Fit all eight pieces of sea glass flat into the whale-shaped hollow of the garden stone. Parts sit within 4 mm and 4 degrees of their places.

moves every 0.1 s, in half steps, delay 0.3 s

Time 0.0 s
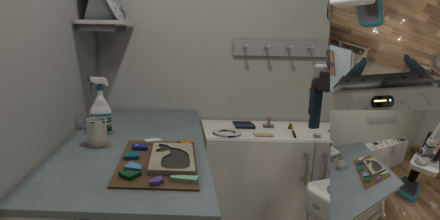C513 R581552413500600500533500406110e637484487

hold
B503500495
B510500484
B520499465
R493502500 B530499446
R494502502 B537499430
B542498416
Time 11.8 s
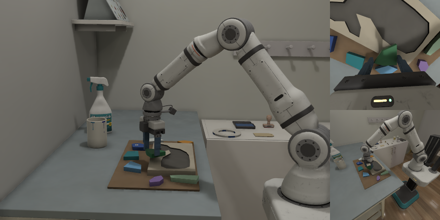C513 R493617576500600500548500412067e556505533

R561512580502528501500
R540510553503520499500
R521504527501510498500
R506500509
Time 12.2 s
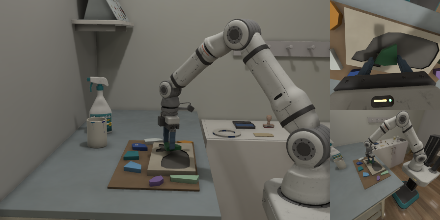C513 R509619596499600500524500403067e563506543

hold
hold
hold
R500500500
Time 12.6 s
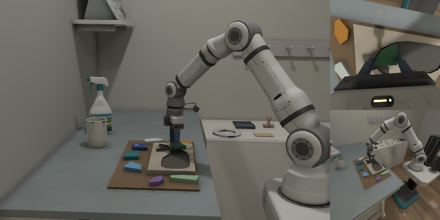C513 R512619600500600500520500402067e564506544

hold
R500504500
R498508499
R498510499499502502500
R498510499
R500510500
R499512502
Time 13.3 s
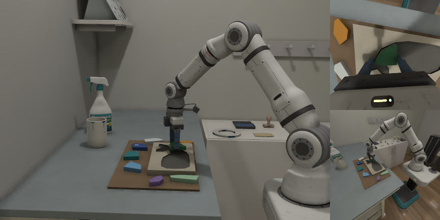C513 R511621600500600500520500402067e563507545

R501510503
R501506503
hold
hold
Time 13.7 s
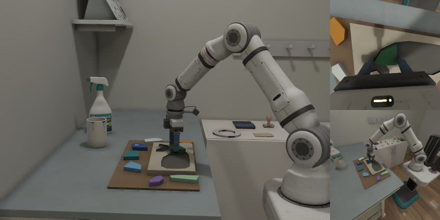C513 R511623600499600500519500402067e562508546

R500500500500500500510
R500500500500500500505
hold
hold
R500498500
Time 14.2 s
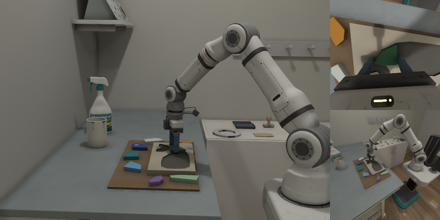C513 R511624600500600500519500402067e562508546

R500490500
R500480500
R499472502
R495470508499498502478
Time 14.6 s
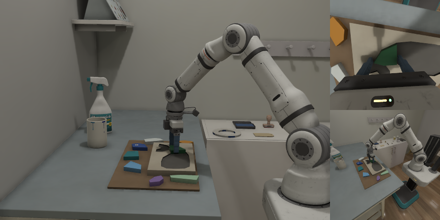C513 R511623600500600500519500402072e562508546

R483474527499498506500
R468482551497496512500
R451490578496494518500
R438498600495492523500
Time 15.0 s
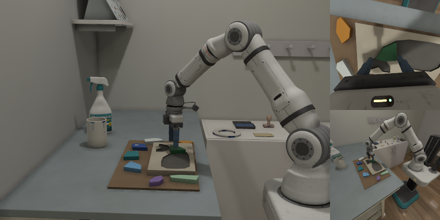C513 R509617603497600499520500402070e564507546

R431504610494492525500
R432512609494492525500
R440520597495492523500
R451524575496494518500
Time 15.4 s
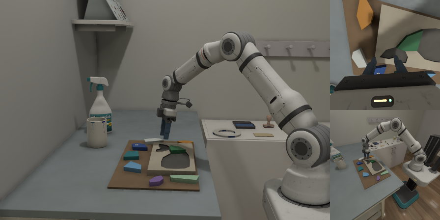C513 R497616623483598495525499403050e560520559

R469518546497496512500
R485510521
R496502507501500503500
hold
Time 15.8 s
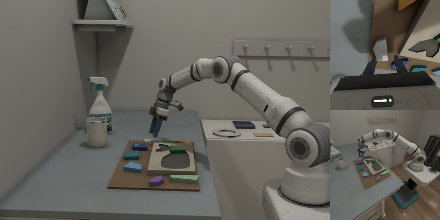C513 R487621639471595490530499405050e556539571

hold
hold
R500506500502500501500
R498514499
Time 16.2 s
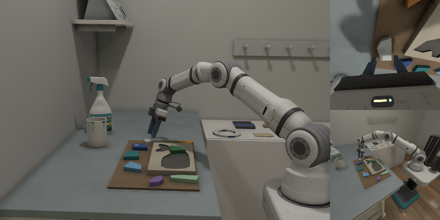C513 R486621640470595490530499405050e555541572

R499522497
R501524498
R500518500
R500510500
hold
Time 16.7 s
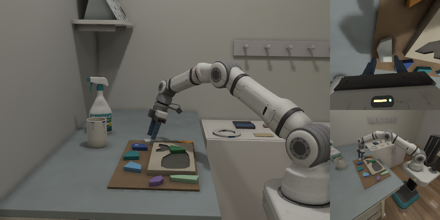C513 R486625640469595491530500405050e555541572

hold
R500500500500500500487
hold
hold
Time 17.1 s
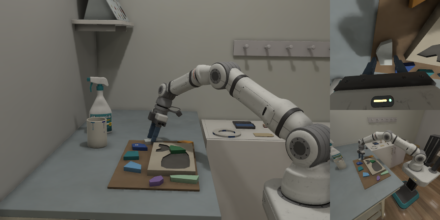C513 R486627640469595491530500405050e555542572

hold
hold
hold
R502486501
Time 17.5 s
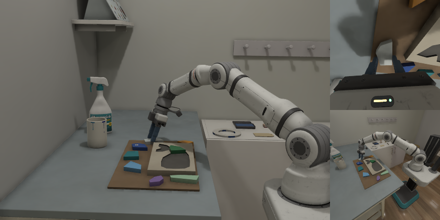C513 R486627640469595491530500405041e555542572

R503470499
R503454495500504500500
R504448486500510500500
R510454469500524500500
R520464449500538500500
R529478431500552500500
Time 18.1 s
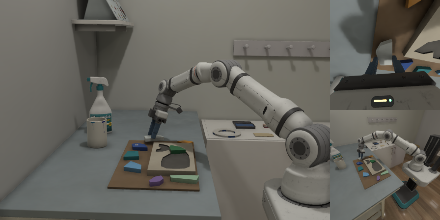C513 R487620639469595491528500404041e556536570

R532490423500558500500
R534498420500560500500
R535500418498562499500
R535500418498562499500
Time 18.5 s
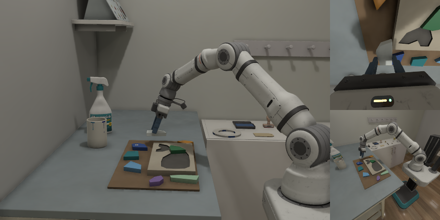C513 R491614627467595502496501400041e562516557

R536500419498562499500
R536502419498562499500
R536500419498562499500
R535500418500562500500
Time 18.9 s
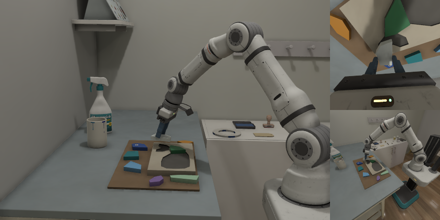C513 R498614610472594516453501412041e567503542

R536500419500564500500
R537500417497564501500
R537500417497564501500
R537500417500564500500
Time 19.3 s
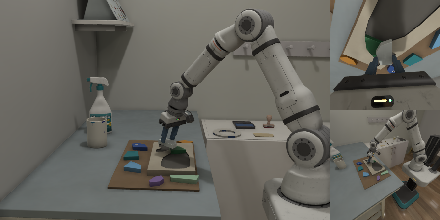C513 R506614592481594527419501442041e570496529

R537504417500562500500
R533508424500556500500
R528512437500548500500
R518510459498532499500
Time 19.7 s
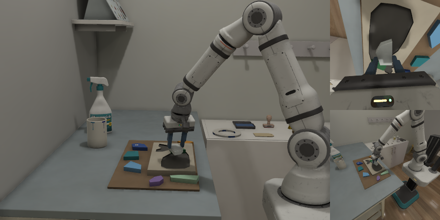C513 R514614574495594533401501485041e572492519

R511506479497518501500
hold
hold
hold
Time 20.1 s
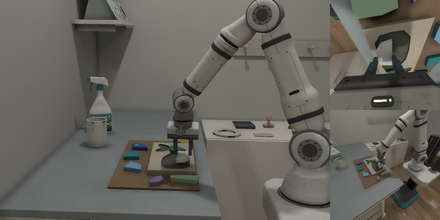C513 R519616563505594532401501514041e572491516

R498502499
R498504499
R498508499
R500510500
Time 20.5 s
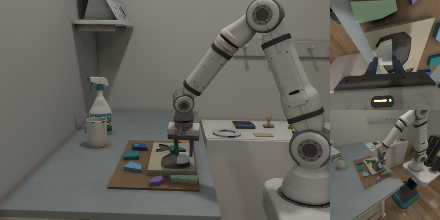C513 R519616562505595532401500516041e572491516

R500510500
R500510500
R500512500
R501512498
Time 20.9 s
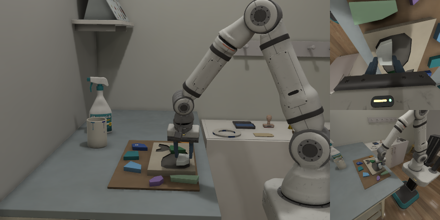C513 R519618562505595532401500516041e570492516

R501510498
R501508498
R501506498
R501504498
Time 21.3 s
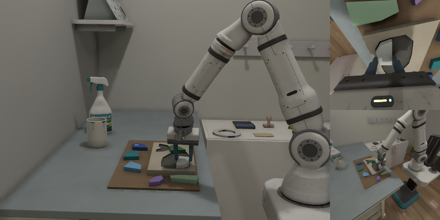C513 R519621562505595532401500516041e569493517

hold
hold
hold
R500502500500500500510
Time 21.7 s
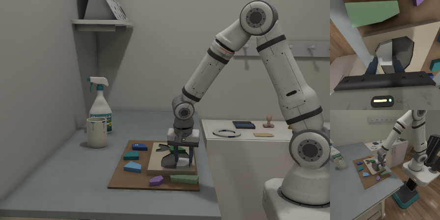C513 R519622562506595532401500516041e568493517

R500502500500500500505
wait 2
R502496501
R502488501
R500482500
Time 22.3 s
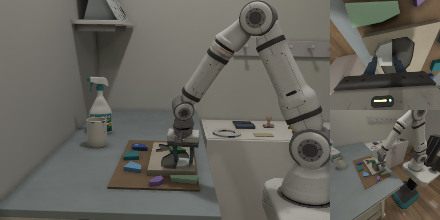C513 R519622562506595532401501516046e568493517

R500476500
R492474509500506500516
R481478526497520501500
R465486549492536502500
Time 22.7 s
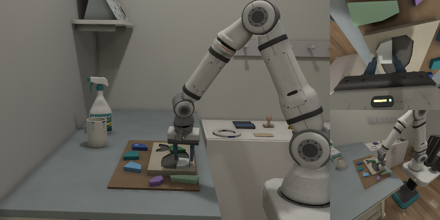C513 R519619562506595532401500516046e570492516

R445494574488554504500
R431500591486568508500
R424502599486572510500
R423500601488574511500
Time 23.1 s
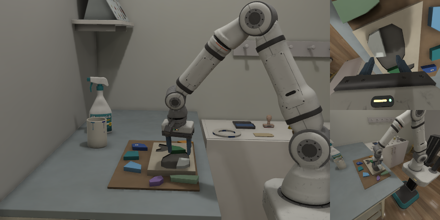C513 R512615572511596525409500541062e565496522

R421500599490576513500
R418502602493576515500
R417506604495574516500
R421512599497570517500
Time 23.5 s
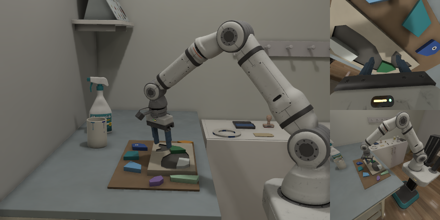C513 R495616593513599508444501583062e552511540

R431524589499564516500
R445528569501548513500
R466520543502528508500
R486510519502514504500
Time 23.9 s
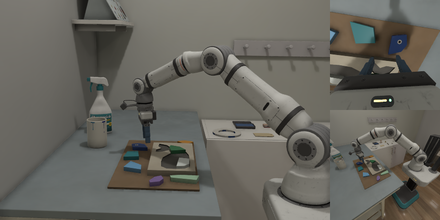C513 R479619614504600500494501600062e543532555

R496502507
hold
hold
hold
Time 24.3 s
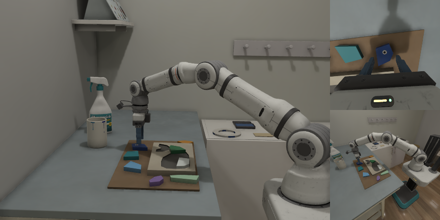C513 R475622620501600500508500600062e541540559

hold
R498508499499500502500
R497516498
R498524499
R500526500
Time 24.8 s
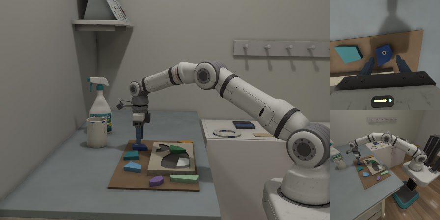C513 R474623620500600500508500600062e541540559

R500520500
R500510500
R500504500
hold
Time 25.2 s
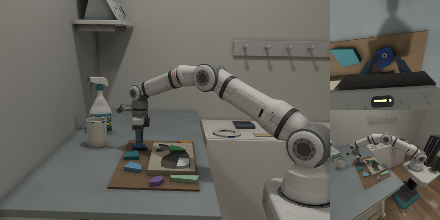C513 R474628620500600500508500600062e540542559

R500500500502500501487
hold
R501498498500500500500
hold
